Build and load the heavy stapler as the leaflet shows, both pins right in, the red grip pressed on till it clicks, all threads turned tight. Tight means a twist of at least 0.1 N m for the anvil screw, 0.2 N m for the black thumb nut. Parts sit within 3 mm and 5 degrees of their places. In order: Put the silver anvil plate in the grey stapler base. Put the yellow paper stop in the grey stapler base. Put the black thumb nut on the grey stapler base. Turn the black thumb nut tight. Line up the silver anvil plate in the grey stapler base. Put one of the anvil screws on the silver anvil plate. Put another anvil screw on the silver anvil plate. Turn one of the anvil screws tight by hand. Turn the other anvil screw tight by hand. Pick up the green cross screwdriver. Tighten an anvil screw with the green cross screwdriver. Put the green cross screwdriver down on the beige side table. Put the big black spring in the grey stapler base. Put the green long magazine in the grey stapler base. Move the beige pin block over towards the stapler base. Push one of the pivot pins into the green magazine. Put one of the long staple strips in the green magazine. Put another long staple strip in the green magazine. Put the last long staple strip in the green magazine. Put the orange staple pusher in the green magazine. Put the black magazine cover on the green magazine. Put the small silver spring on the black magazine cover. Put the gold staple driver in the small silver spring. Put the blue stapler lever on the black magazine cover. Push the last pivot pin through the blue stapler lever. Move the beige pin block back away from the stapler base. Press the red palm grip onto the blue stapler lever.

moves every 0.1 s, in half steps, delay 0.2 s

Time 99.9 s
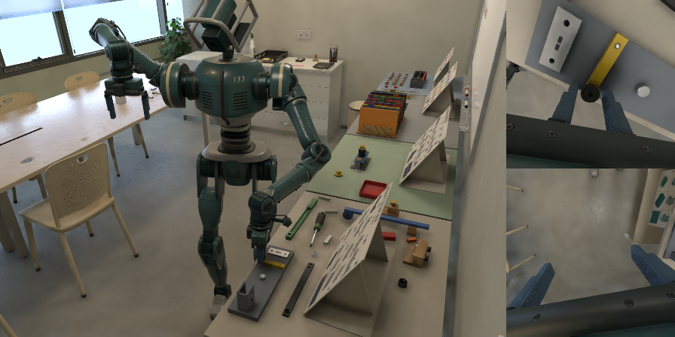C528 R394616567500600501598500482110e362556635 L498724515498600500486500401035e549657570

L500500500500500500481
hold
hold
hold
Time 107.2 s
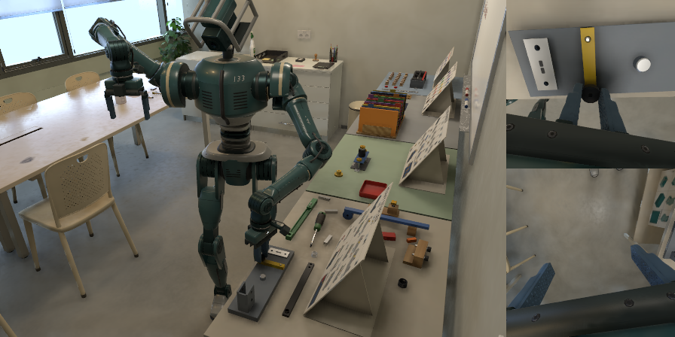C528 R394616567500600501598500482110e362556634 L498724515498600501436499424024e550654568

L500500500499610502500
L502500501499610502500
L502500501499612502500
L502500501500612500500
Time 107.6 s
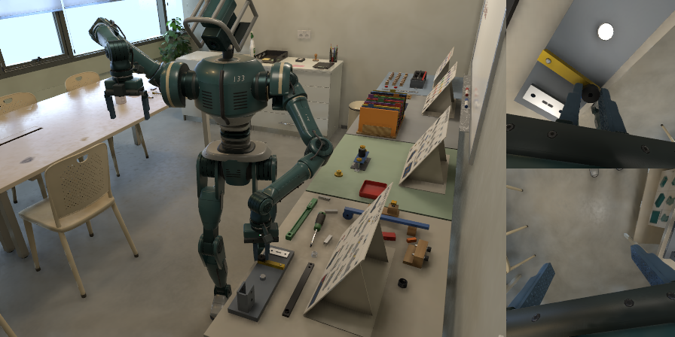C528 R394616567500600501598500482110e362556634 L498724515498600501400498508024e551651566

L502500501500610500500
L502500501499610502500
L502500501499612502500
L502500501497612501500
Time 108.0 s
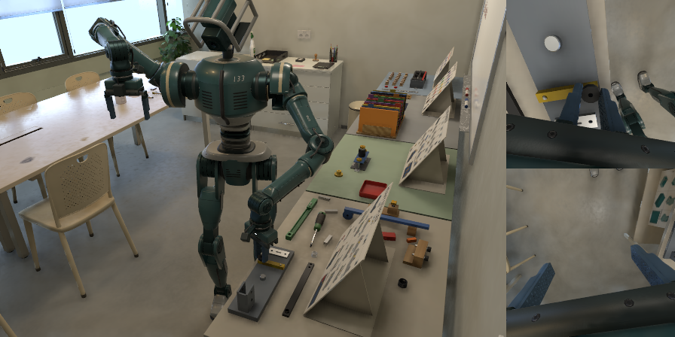C528 R394616567500600501598500482110e362556634 L498724515498600501440499580024e551648565

L502500501498610499500
L502500501498610499500
L500500500500612500500
L502500501500612500500
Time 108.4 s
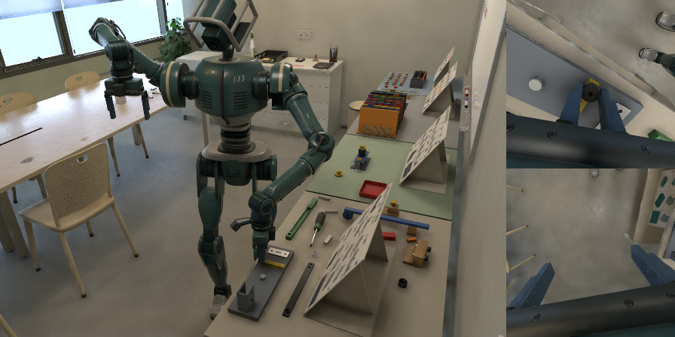C528 R394616567500600501598500482110e362556634 L498724515498600500510500600024e552645563

L502500501500612500500
L501500503500612500500
L501500503498610499500
L501500503497610501500
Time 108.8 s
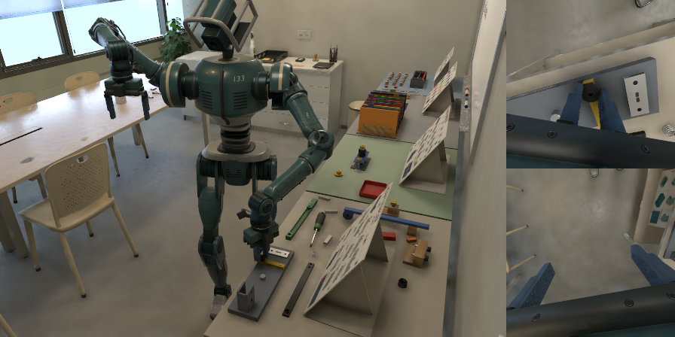C528 R394616567500600501598500482110e362556634 L498724515498600501587501549023e552643562

L501500503499612502500
L503500503500604500512
L503500503500564500500
L502500501500522500500
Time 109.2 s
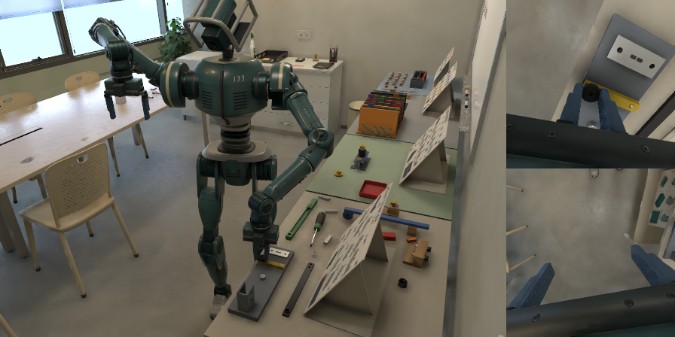C528 R394616567500600501598500482110e362556634 L497724515498600500595502468023e552641561

hold
L498500499500492500500
L498498499500452500500
L498500499500412500500
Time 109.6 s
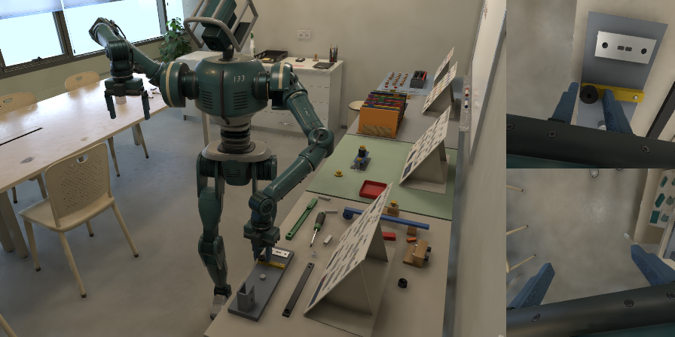C528 R394616567500600501598500482110e362556634 L498724516499600500587501451035e552640561

L500500500500394500500
L500500500502388501500
L500500500502388501500
L500500500501390498500
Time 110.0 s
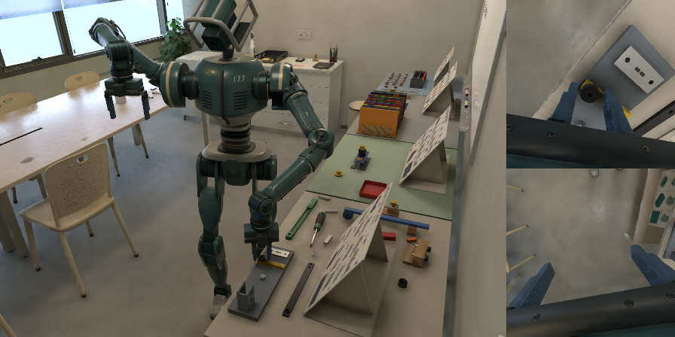C528 R394616567500600501598500482110e362556634 L498724515498600500600502504035e552641561

L500500500501390498500
L500500500500396500500
L500500500500434500500
hold
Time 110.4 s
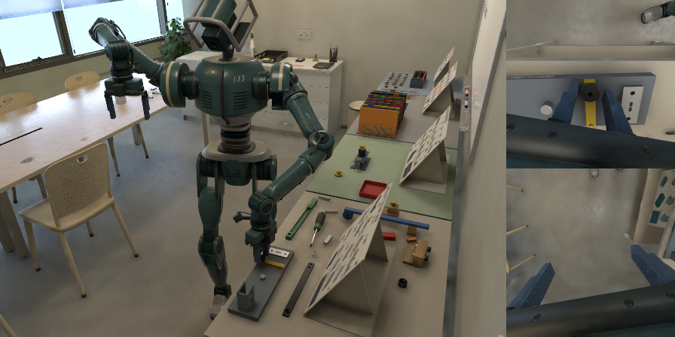C528 R394616567500600501598500482110e362556634 L498724515499600500563501578035e552643562

hold
hold
L500502500500454500500
L498502499500406500500
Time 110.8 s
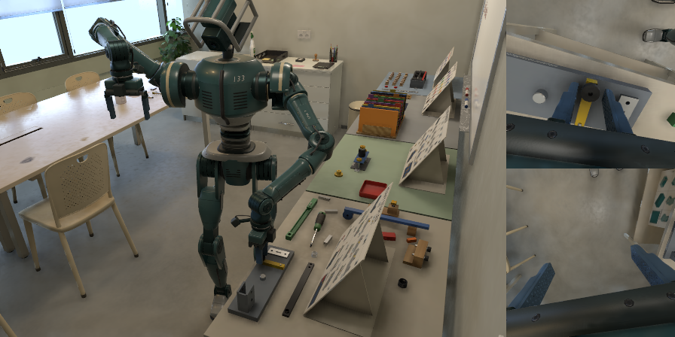C528 R394616567500600501598500482110e362556634 L498724515498600500538500593035e552644563

L497500501502390501500
L498500499502390501500
L500500500501388498500
L500500500501388498500
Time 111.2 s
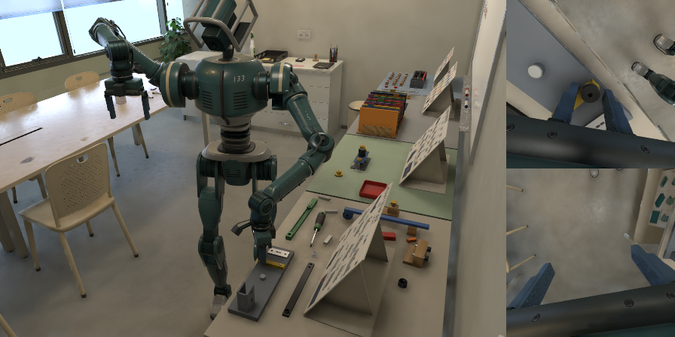C528 R394616567500600501598500482110e362556634 L498724515498600501483499599035e552646564

L500500500500390500500
L500500500500390500500
L500500500503388499500
L500500500503388499500
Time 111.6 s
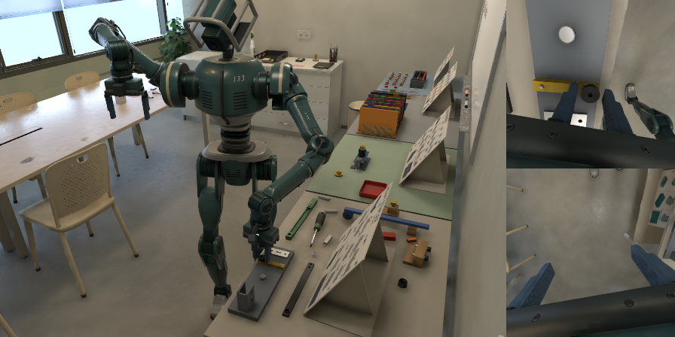C528 R394616567500600501598500482110e362556634 L498724515498600500410498543035e551648565

L500500500500390500500e498522512
L500500500500390500500
L500500500501388498500
L500500500501388498500
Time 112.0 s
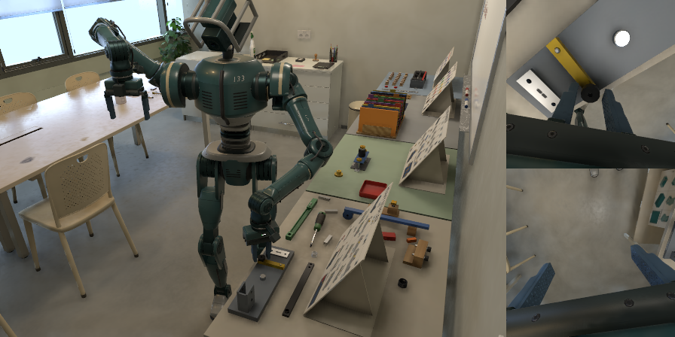C528 R394616567500600501598500482110e362556634 L498724515498600500408498461035e551652567

L498500499500390500500
L500500500500398500481
L500500500502436501500
L500500500502478501500
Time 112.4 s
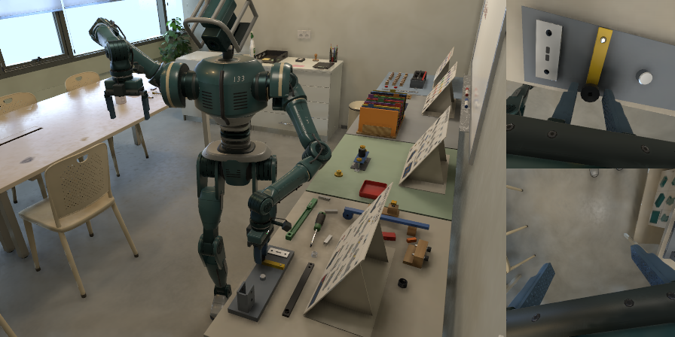C528 R394616567500600501598500482110e362556634 L498724515498600500459499409035e550656569

hold
L500500500500508500500
L500500500498546499491
L500500500498590499500
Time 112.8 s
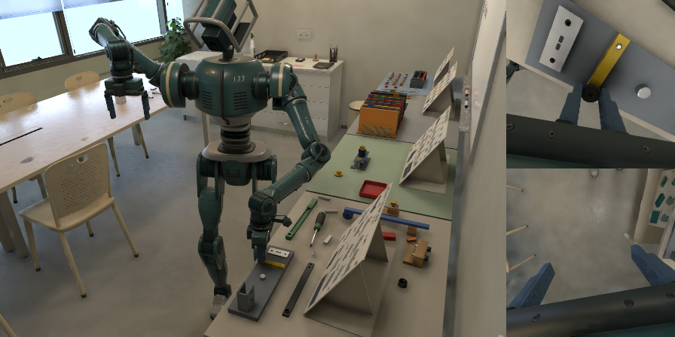C528 R394616567500600501598500482110e362556634 L498724515498600501485500401024e549657570

L500500500498608499500
L500500500497610501500
L500500500499612502500
L500500500499612502500
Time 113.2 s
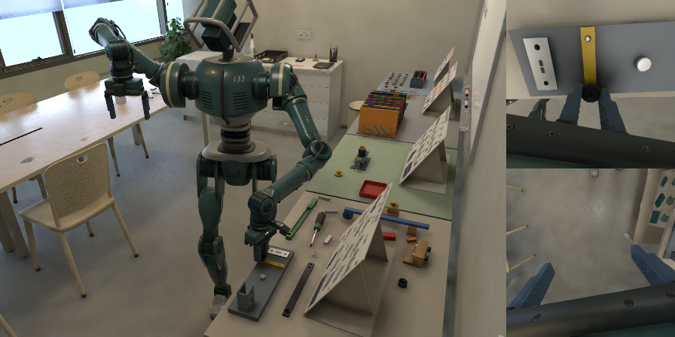C528 R394616567500600501598500482110e362556634 L498724515499600501428499431024e550654568

L500500500497610501500
L500500500497610501500
L500500500499612502500
L500500500499612502500
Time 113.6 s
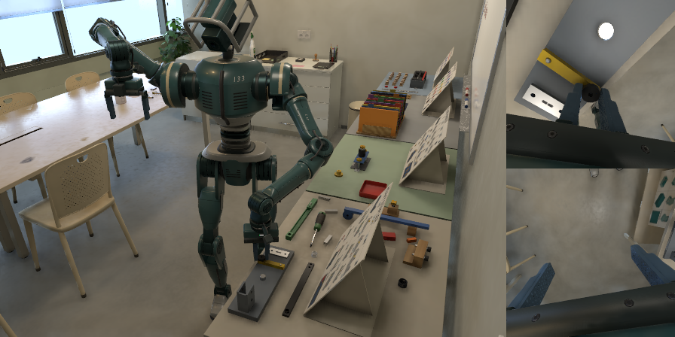C528 R394616567500600501598500482110e362556634 L498724515499600501400499498024e551651566

L500500500499610502500
L500500500499610502500
L500500500499612502500
L500500500499612502500
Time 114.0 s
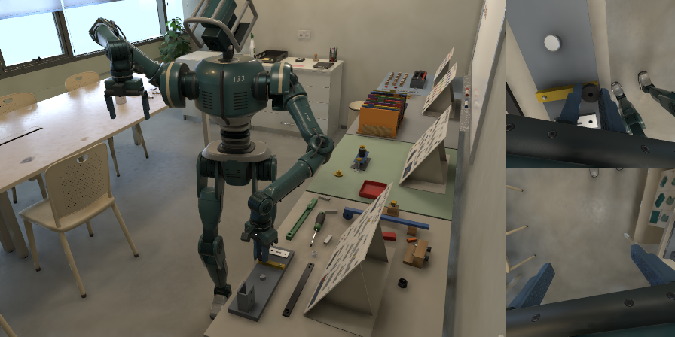C528 R394616567500600501598500482110e362556634 L498724515499600500440499580024e551648565

L500500500500610500500
L500500500500612500500
L500500500499612502500
L500500500499610502500
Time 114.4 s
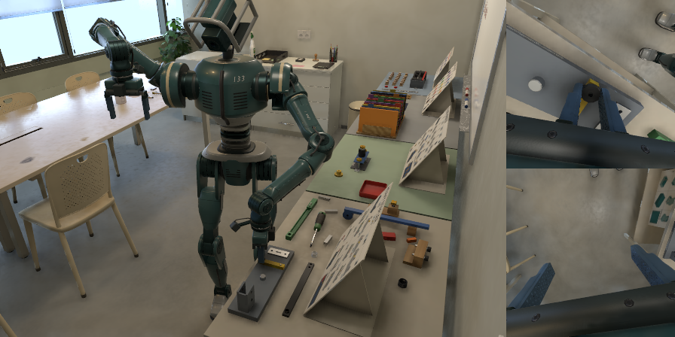C528 R394616567500600501598500482110e362556634 L498724515498600500510500600024e552645563

L500500500498610499500
L500500500497612501500
L500500500497612501500
L502500501499612502500
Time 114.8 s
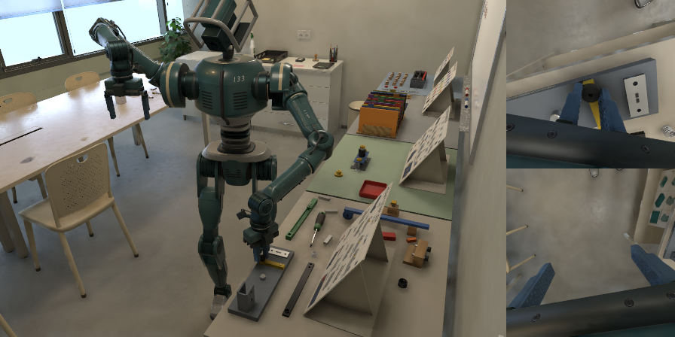C528 R394616567500600501598500482110e362556634 L498724515499600501587501550024e551643562

L502500501499612502500
L502500501498604499511
L502500501498564499500
hold
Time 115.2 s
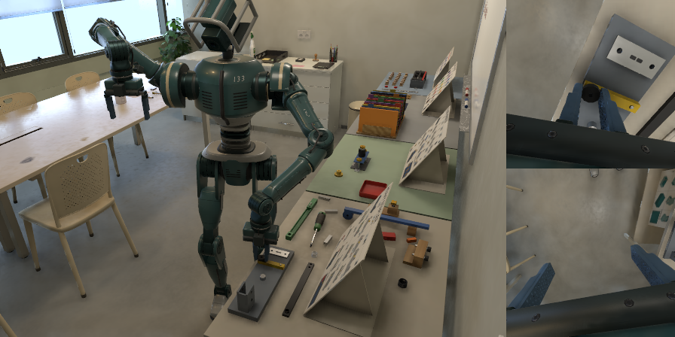C528 R394616567500600501598500482110e362556634 L498724515498600501597502477024e551641561

hold
L498500499502500501500
hold
L500500500500500500500
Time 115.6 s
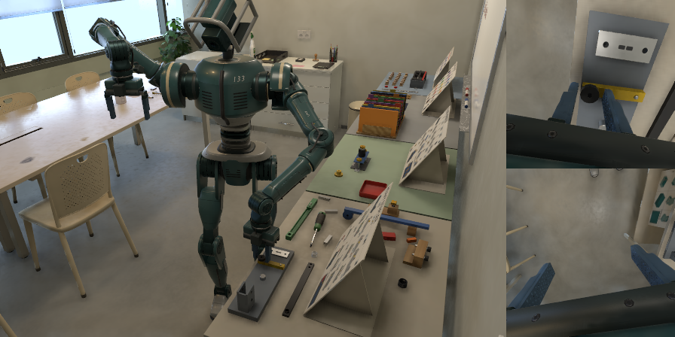C528 R394616567500600501598500482110e362556634 L498724515498600500587501451035e552640561

hold
hold
L500500500500452500500
L500498500500406500500
L500500500500390500500
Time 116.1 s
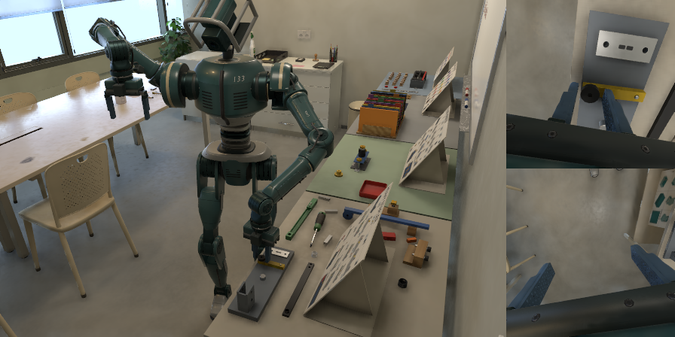C528 R394616567500600501598500482110e362556634 L498724515498600501589502455035e551640561

L500500500501388498500
L500500500503388499500
L500500500502390501500
L500500500500390500500
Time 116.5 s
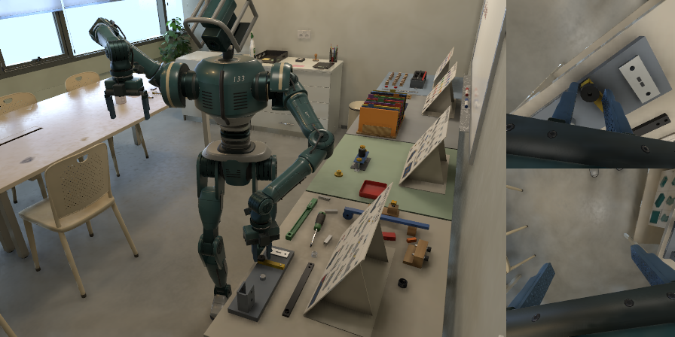C528 R394616567500600501598500482110e362556634 L498724515499600500593501536035e552642561

L500500500500388500500
L500500500500388500500
L500500500501390498500
L499500502503390499500
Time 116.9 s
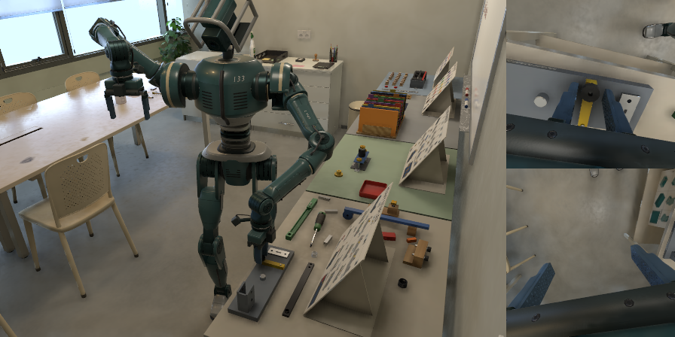C528 R394616567500600501598500482110e362556634 L498724515498600500545501590035e552644563

L497500501502388501500
L500500500500388500500
L500500500501390498500
L500500500501390498500
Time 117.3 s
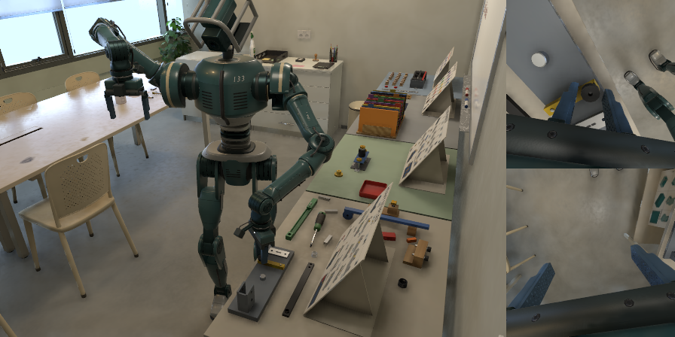C528 R394616567500600501598500482110e362556634 L498724515498600501453498588035e552646564

L498500499500390500500
L500500500500388500500
L501500498501388498500
L500500500503390499500
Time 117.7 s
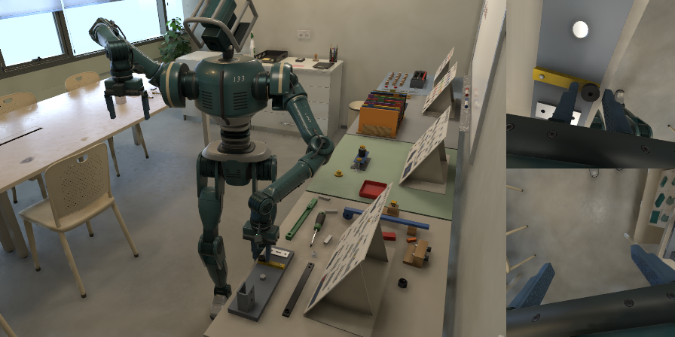C528 R394616567500600501598500482110e362556634 L498724515498600500403498523035e552649565

L500500500502390501500
L500500500500388500500
L500500500501388498500e494522513
L498500499501390498500
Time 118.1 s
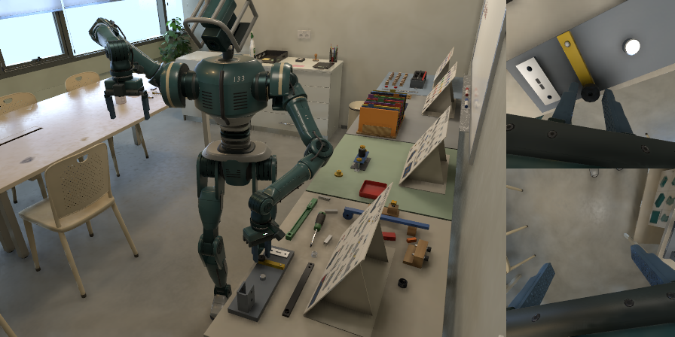C528 R394616567500600501598500482110e362556634 L498724515498600501418499442035e551652567

L499502502500398500481
L500500500500436500500
L500500500500478500500
hold
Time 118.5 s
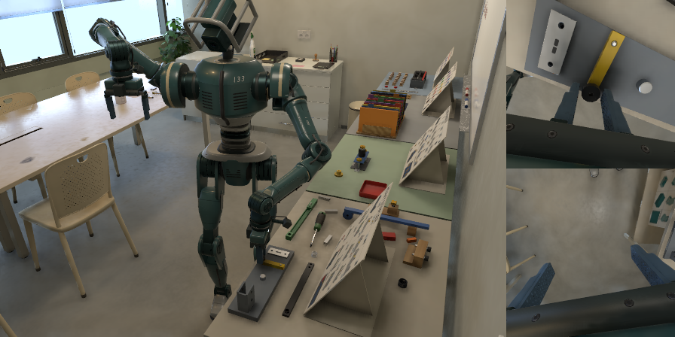C528 R394616567500600501598500482110e362556635 L498724516498600500476500403032e550656570

L500500500500508500500
L500500500500546500500
L500500500500588500500
L500500500500606500500
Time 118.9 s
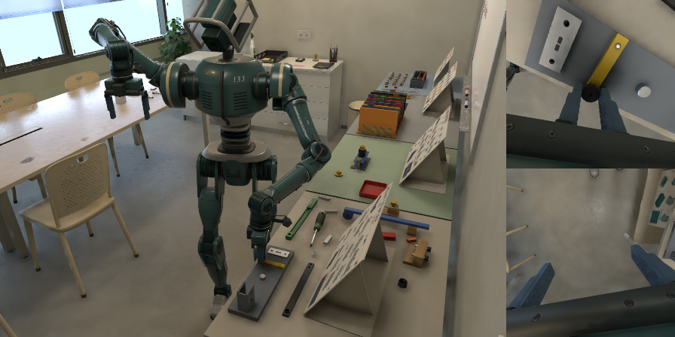C528 R394616567500600501598500482110e362556634 L498724515498600500479500402025e550657570

L500500500500608500500
L500500500499610502500
L500500500499610502500
L500500500497610501500
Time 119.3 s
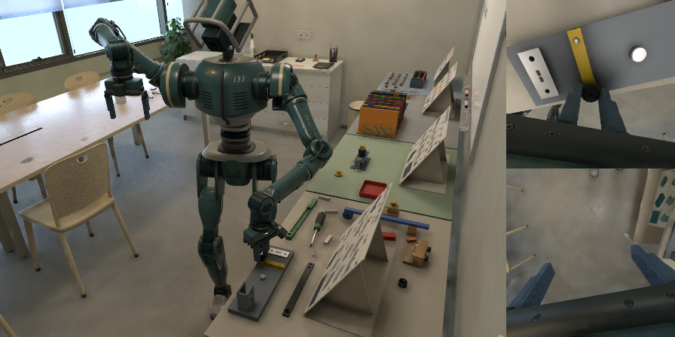C528 R394616567500600501598500482110e362556635 L498724515498600501422499438025e550653568

L500500500497610501500
L500500500499608502500
L500500500499600502500
L500500500499564502500
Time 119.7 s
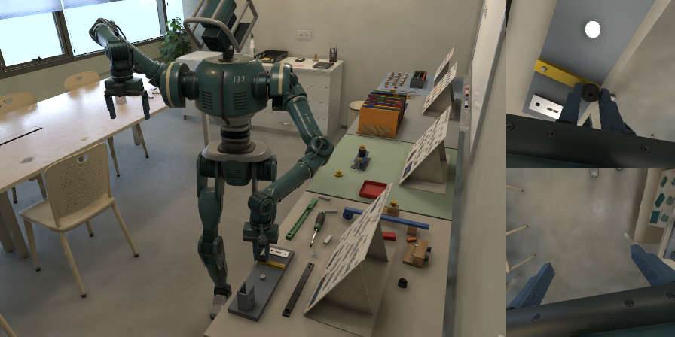C528 R394616567500600501598500482110e362556635 L498724515499600500404499527025e551650566

hold
hold
hold
L500500500500522500500
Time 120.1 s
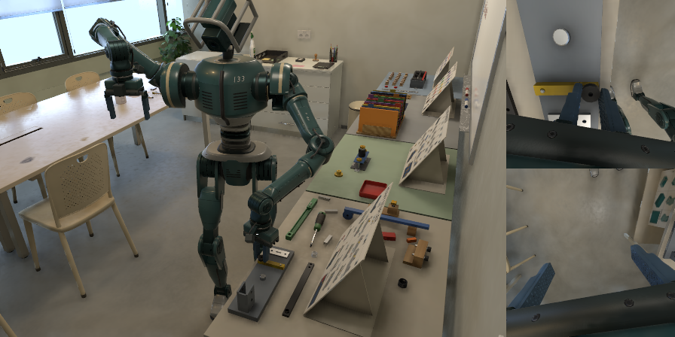C528 R394616567500600501598500482110e362556635 L498724515499600500421499561025e552648565

L500500500500544500500
L500500500499552502500
L500500500499552502500
L500500500500552500500
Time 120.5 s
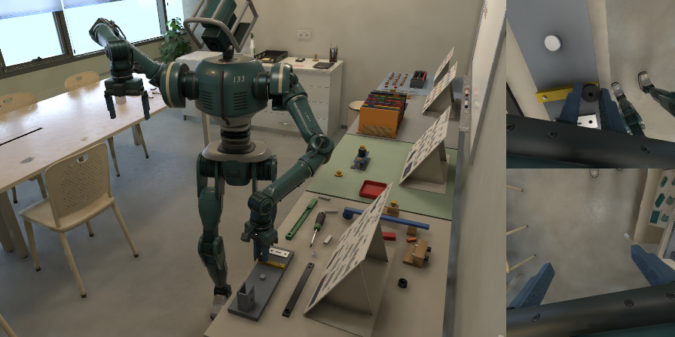C528 R394616567500600501598500482110e362556635 L498724515499600500432499573025e552648564

L500500500500552500500
L500500500500552500500
L502500501500552500500
L502500501500552500500
